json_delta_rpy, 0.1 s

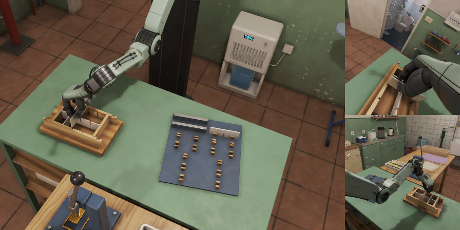R 640 -402 133, 14 -5 -99, -34 -94 0, 0, tips 19 46 148, 31 65 150, 8 65 150, -13 51 67. Base. Camera 1602 -65 1333, -64 4 -77, -2 100 7

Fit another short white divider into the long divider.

{"arm": {"position": {"x": -0.3, "y": 1.0, "z": -1.0}, "rotation": {"roll": -0.1, "pitch": 0.5, "yaw": -0.5}}}
